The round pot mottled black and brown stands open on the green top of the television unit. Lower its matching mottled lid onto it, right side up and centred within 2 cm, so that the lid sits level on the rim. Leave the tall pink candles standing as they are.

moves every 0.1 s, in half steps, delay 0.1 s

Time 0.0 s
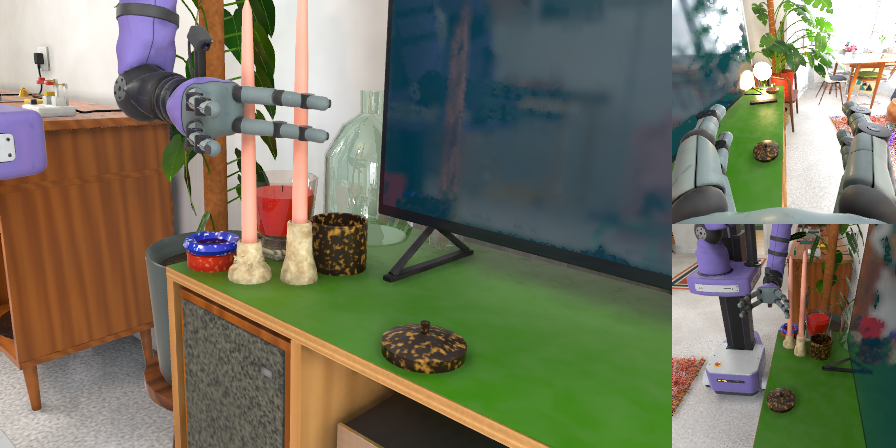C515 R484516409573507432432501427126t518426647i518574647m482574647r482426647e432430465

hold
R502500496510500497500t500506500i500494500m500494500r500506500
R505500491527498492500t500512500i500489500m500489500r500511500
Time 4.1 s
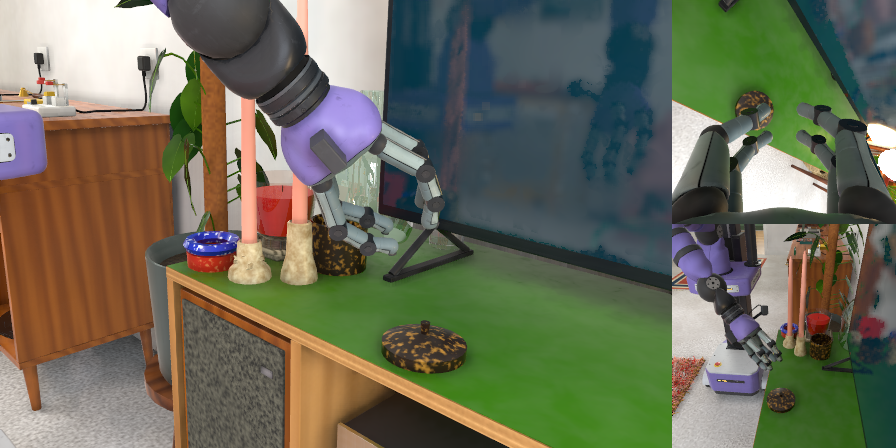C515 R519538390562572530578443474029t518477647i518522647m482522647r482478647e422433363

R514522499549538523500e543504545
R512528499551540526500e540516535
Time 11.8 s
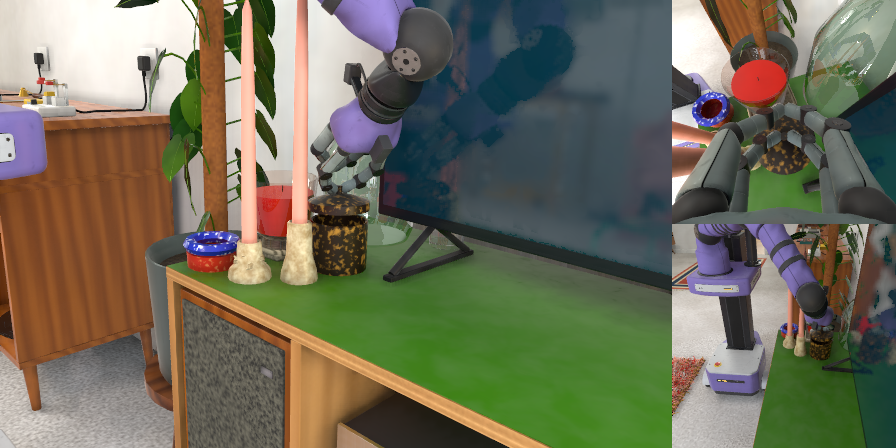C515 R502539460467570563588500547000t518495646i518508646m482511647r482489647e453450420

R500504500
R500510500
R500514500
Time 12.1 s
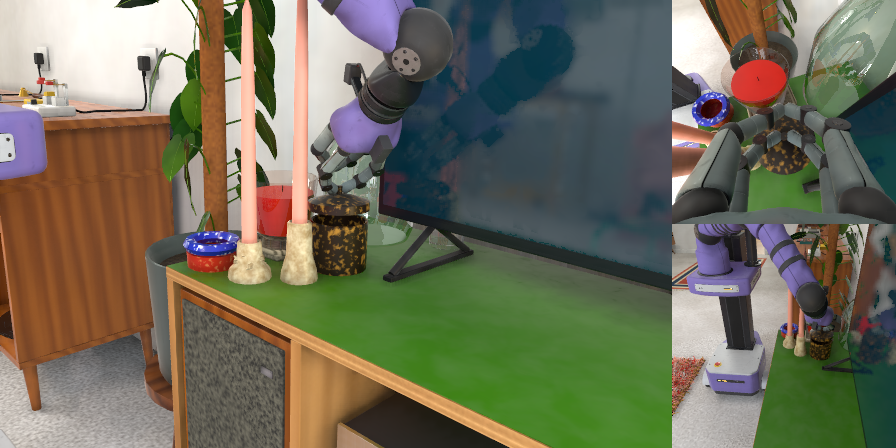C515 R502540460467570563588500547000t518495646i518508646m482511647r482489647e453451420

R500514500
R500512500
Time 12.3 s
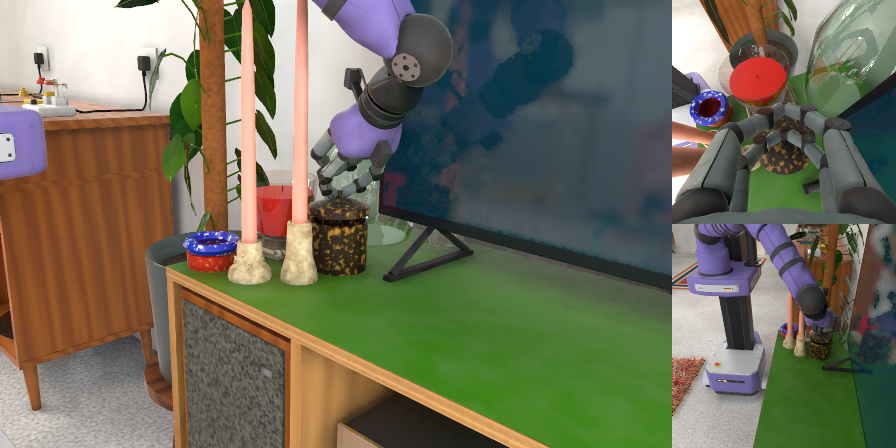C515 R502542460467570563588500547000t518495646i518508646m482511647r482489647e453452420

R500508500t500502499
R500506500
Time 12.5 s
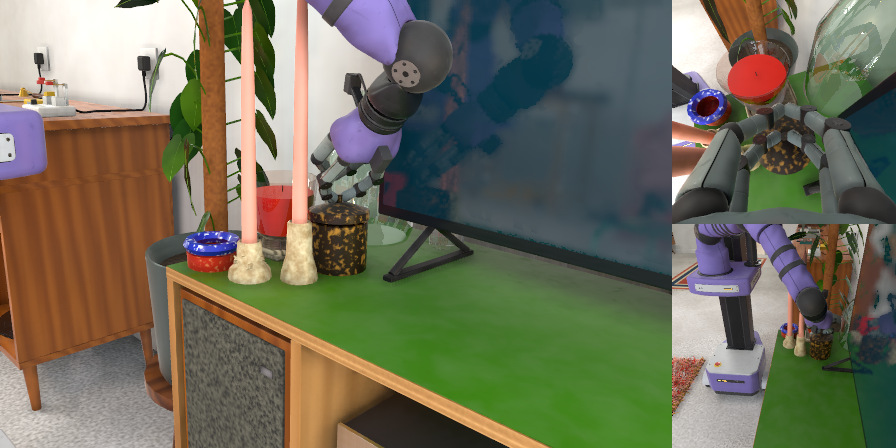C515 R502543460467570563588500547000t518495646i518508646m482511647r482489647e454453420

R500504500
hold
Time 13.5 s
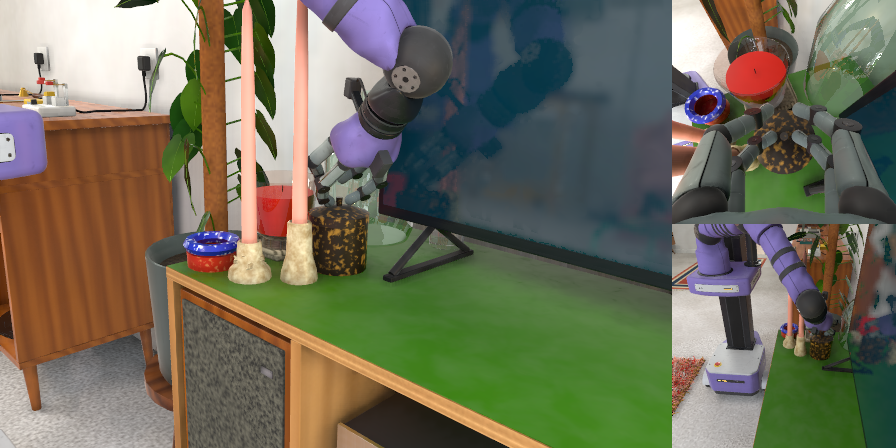C515 R502544460467570563589500547022t518481647i518519647m482519647r482481646e454454420

Rt500501500r500499500
R503494498500502500500t500501500r500501500
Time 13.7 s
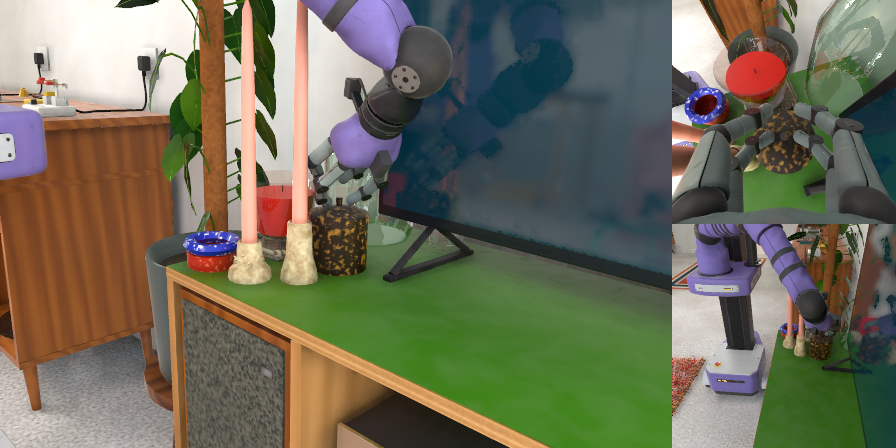C515 R502543460467570563589500546022t518481647i518519647m482519647r482480646e454454420

R511486494500508500500
R520484487500516500500
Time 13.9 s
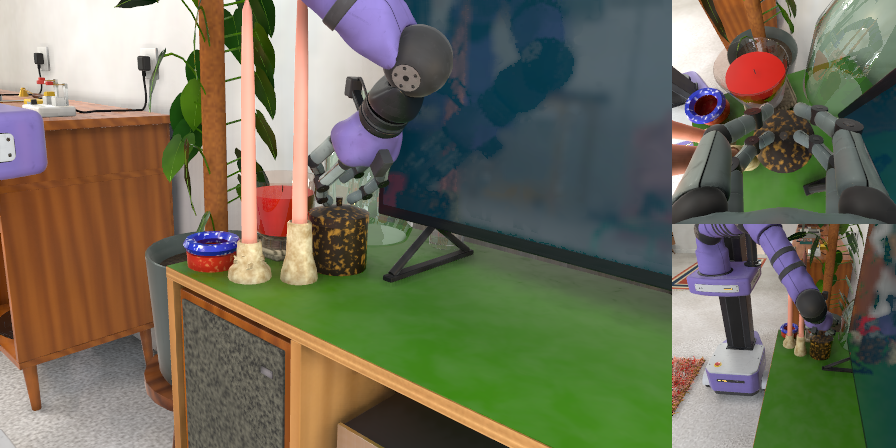C515 R504542459469570565590500543021t518482647i518519647m482519647r482481646e454453419

R528488481500524500500
R535490470500530500500
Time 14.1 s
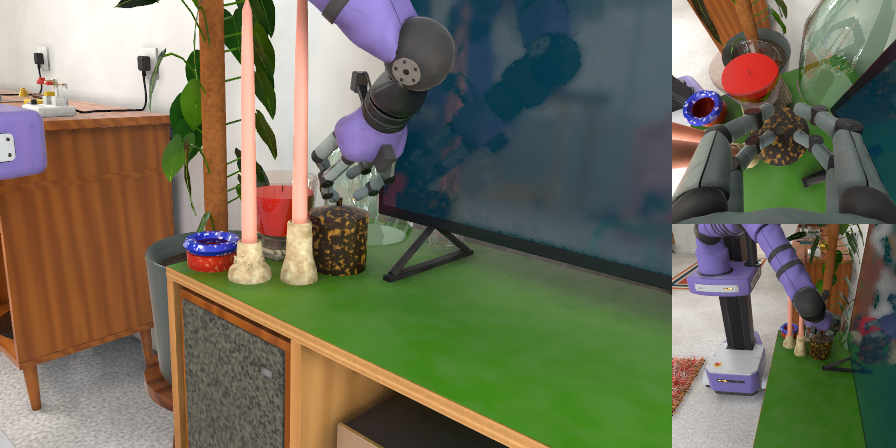C515 R508541457476570567594500533021t518482647i518519647m482519647r482481646e453452418

R537486460500534500500
R538480448500534500500
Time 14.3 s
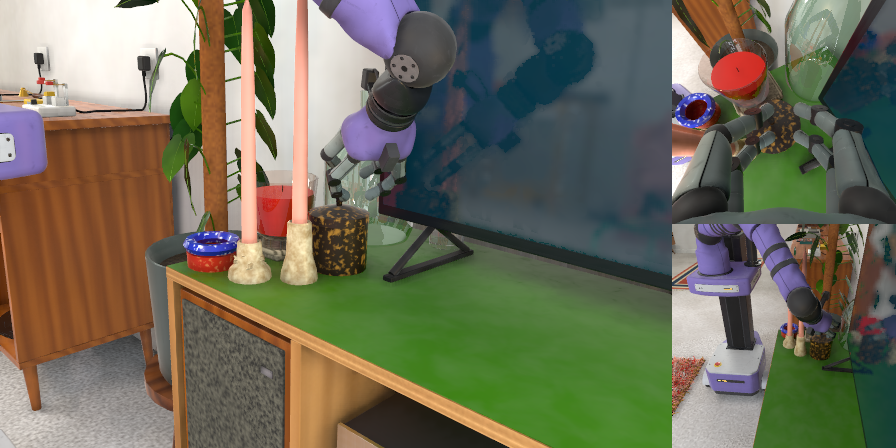C515 R512539452485570570598500521021t518482647i518519647m482519647r482481646e453450415

R536470433500532500500
R531462427500528500500e485474456
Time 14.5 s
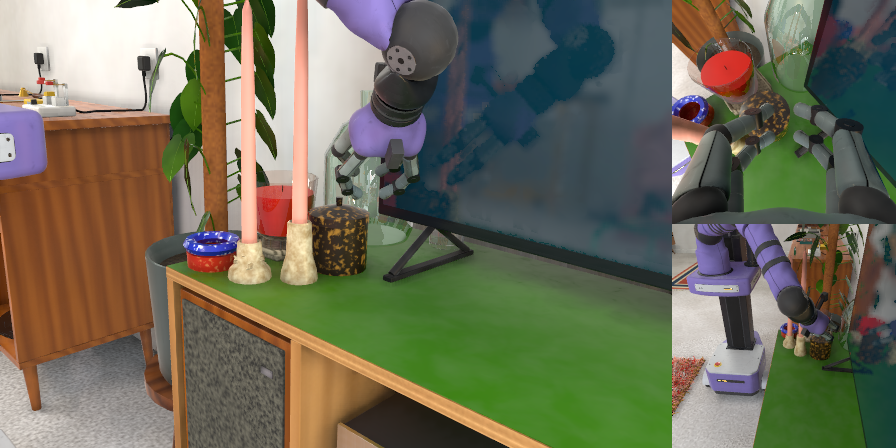C515 R515537446491570571599500512021t518482647i518519647m482519647r482481646e452448411

R522456424500522500500
R514456430500516500500
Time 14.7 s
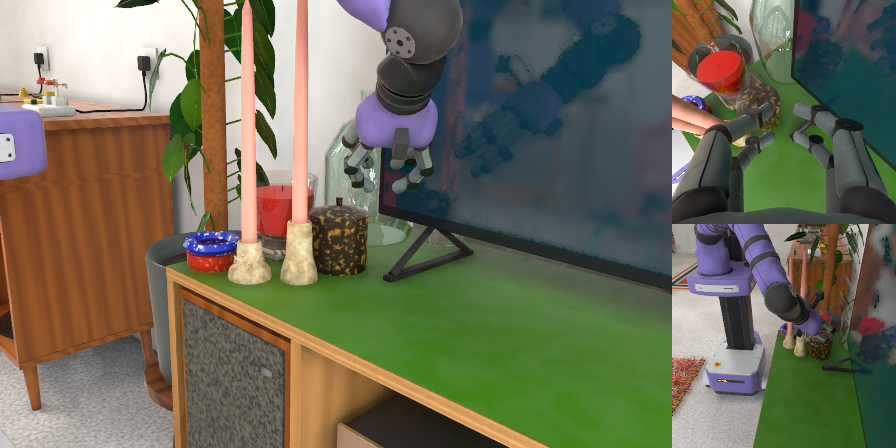C515 R519531436498570572600500502021t518482647i518519647m482519647r482481646e450445406

R508462443500510500500
R504472463
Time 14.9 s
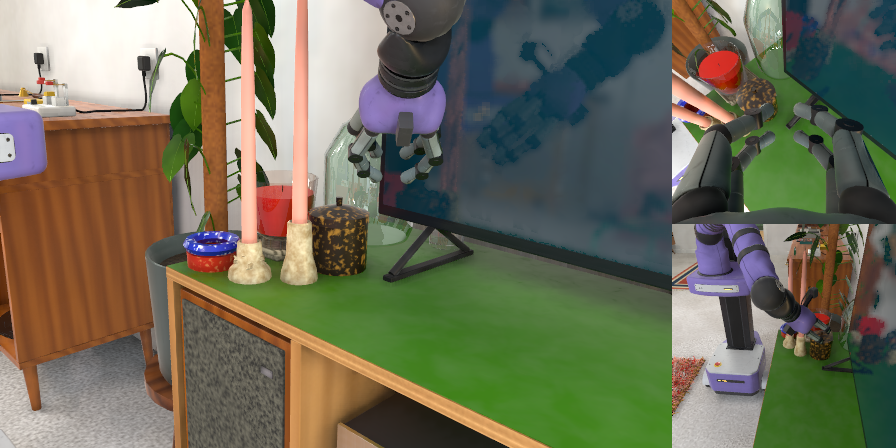C515 R519527430501570572600500499021t518482647i518519647m482519647r482481646e449443403

R500488484
R500498497
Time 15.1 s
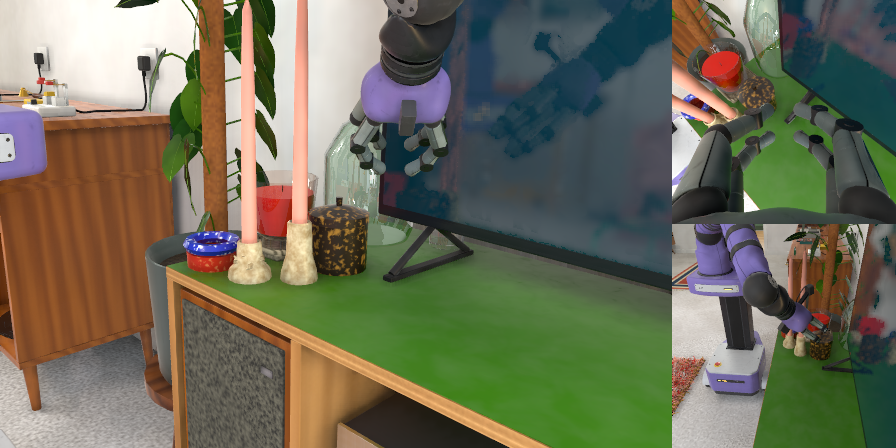C515 R519526429501570572600500499021t518482647i518519647m482519647r482481646e448442402

hold
hold
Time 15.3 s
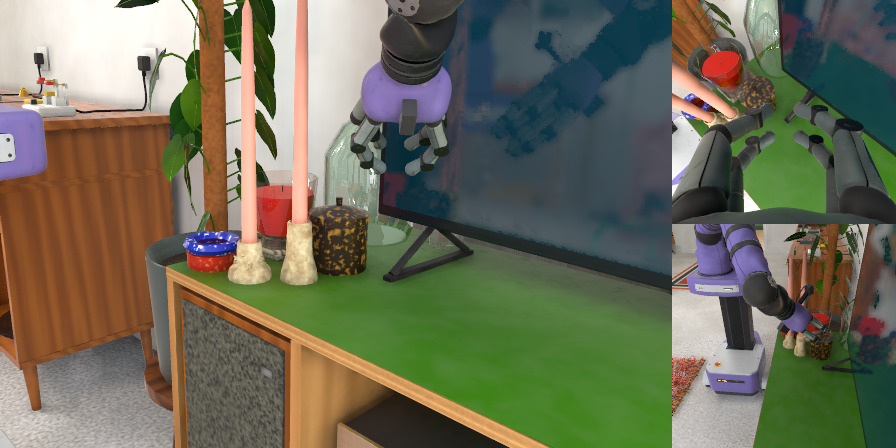C515 R520526429501570572600501499021t518482647i518519647m482519647r482481646e448443402

hold
hold
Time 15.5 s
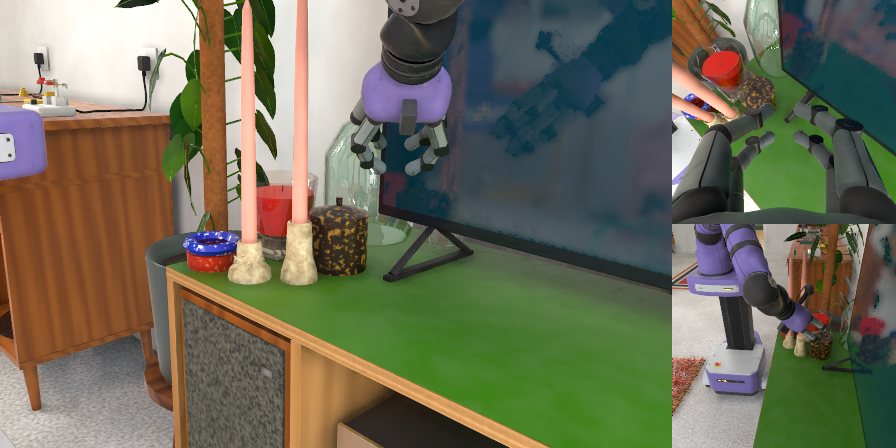C515 R520526429500570572600501499021t518482647i518519647m482519647r482481646e448443402

hold
hold
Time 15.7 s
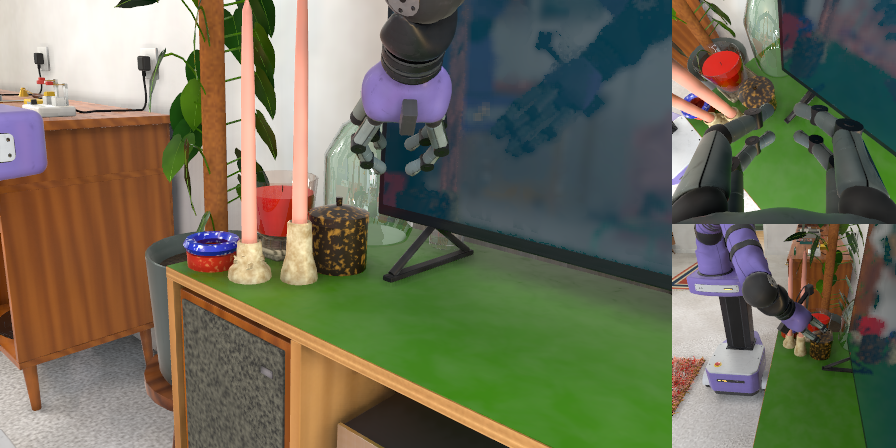C515 R520526429500570572600501499021t518482647i518519647m482519647r482481646e448443402

hold
hold
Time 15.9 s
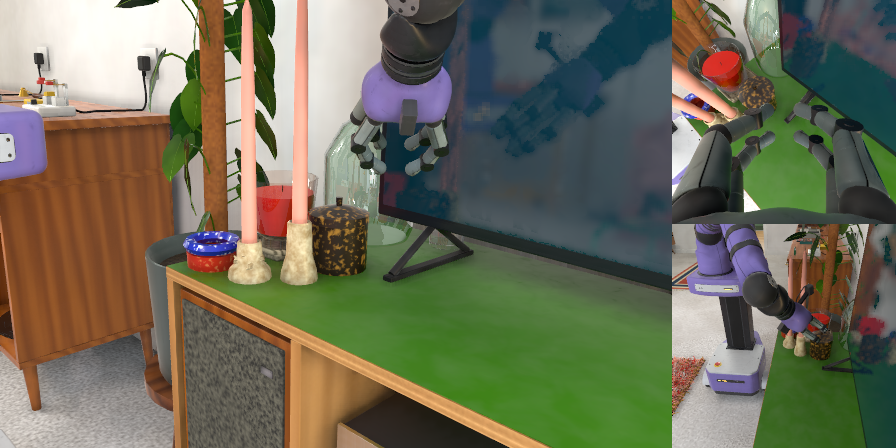C515 R520526429500570572600501499021t518482647i518519647m482519647r482481646e448443402

done
